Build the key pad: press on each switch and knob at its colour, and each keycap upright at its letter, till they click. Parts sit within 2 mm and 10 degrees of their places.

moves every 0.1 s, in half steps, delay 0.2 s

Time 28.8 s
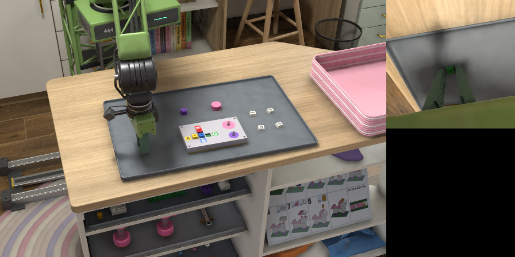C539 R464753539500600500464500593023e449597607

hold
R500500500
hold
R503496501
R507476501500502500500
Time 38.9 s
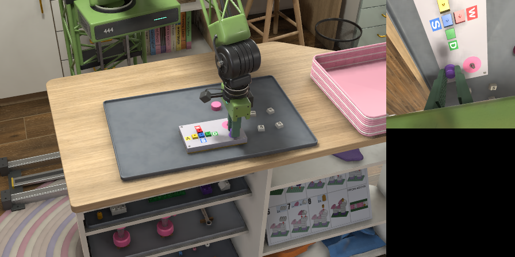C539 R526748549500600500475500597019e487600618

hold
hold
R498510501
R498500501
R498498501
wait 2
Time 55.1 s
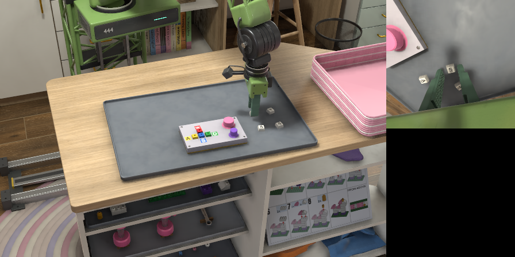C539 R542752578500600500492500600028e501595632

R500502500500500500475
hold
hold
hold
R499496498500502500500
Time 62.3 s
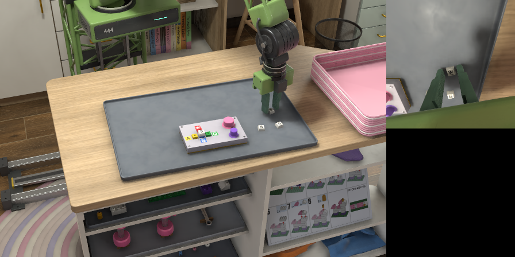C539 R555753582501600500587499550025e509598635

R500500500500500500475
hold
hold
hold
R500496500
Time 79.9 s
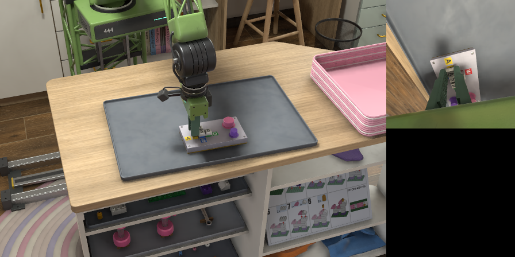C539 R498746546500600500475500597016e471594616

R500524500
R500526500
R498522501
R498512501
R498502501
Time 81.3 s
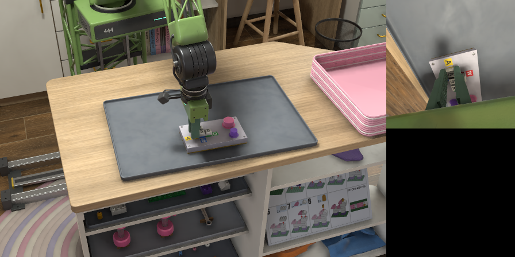C539 R499747546500600500475500597016e471595615

hold
hold
R500492500
R498474501
R497450504
R495428513
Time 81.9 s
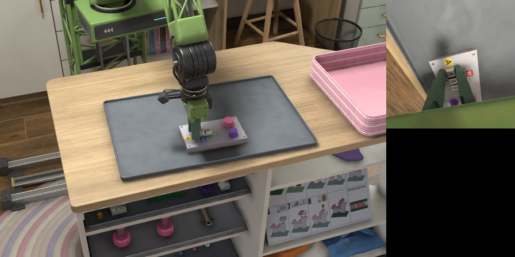C539 R499745546500600500475500597023e470593616

R490416525500500500540
R483416539500500500540
R481428544502500499540
R484446541502500499540
R489466528500500500540
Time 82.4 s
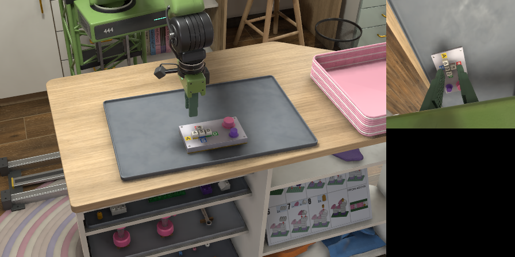C539 R496725553500600500475500597040e464579630

R495484513500500500540
R499498503500500500528
hold
R500500500
hold
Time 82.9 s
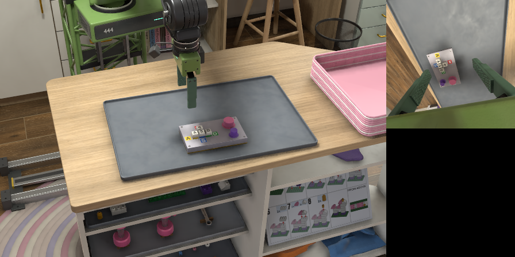C539 R494719558500600500475500597103e463575635

hold
hold
hold
hold
hold
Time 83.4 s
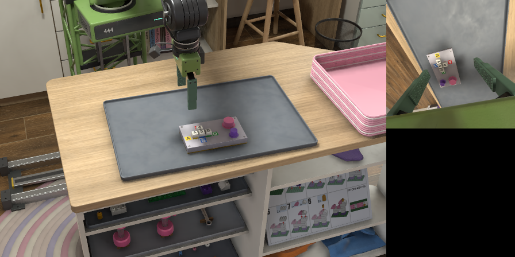C539 R494719558500600500475500597103e463575635

hold
hold
hold
hold
hold
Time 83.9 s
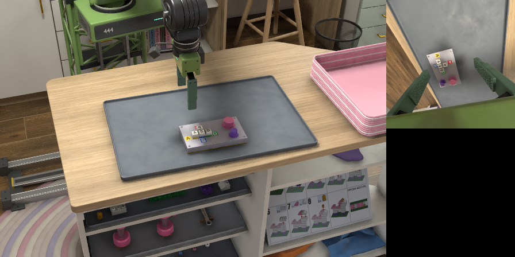C539 R494719558500600500475500597103e463575635

done
